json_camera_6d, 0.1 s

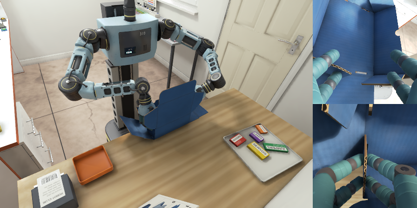R -30 114 888, 16 90 42, 80 -36 48, 0, tips 19 -6 130, 19 7 131, -19 5 130, -19 -8 129. L 152 -8 996, -81 54 25, -49 -84 23, 70, tips 19 43 131, 19 -43 131, -19 -44 131, -19 43 131. Base. Camera 1513, 5 -75 -66
{"right": {"position": [-0.030, 0.114, 0.888], "rotation": [-0.582, -0.256, 0.772, 0.797, -0.364, 0.481], "gripper": 0.000, "thumb": [0.019, -0.006, 0.130], "index": [0.019, 0.007, 0.131], "middle": [-0.019, 0.005, 0.130], "ring": [-0.019, -0.008, 0.129]}, "left": {"position": [0.152, -0.008, 0.996], "rotation": [-0.331, -0.059, -0.942, -0.490, -0.842, 0.225], "gripper": 0.070, "thumb": [0.019, 0.043, 0.131], "index": [0.019, -0.043, 0.131], "middle": [-0.019, -0.044, 0.131], "ring": [-0.019, 0.043, 0.131]}, "base": [0.000, 0.000, 0.000]}

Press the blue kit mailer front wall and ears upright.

{"right": {"position": [-0.030, 0.116, 0.890], "rotation": [-0.584, -0.258, 0.770, 0.797, -0.364, 0.482], "gripper": 0.000, "thumb": [0.019, 0.018, 0.115], "index": [0.019, -0.029, 0.103], "middle": [-0.019, -0.028, 0.104], "ring": [-0.019, 0.022, 0.109]}, "left": {"position": [0.151, -0.003, 1.000], "rotation": [-0.330, -0.059, -0.942, -0.489, -0.843, 0.225], "gripper": 0.070, "thumb": [0.019, 0.043, 0.131], "index": [0.019, -0.043, 0.131], "middle": [-0.019, -0.043, 0.131], "ring": [-0.019, 0.043, 0.131]}, "base": [0.000, 0.000, 0.000]}
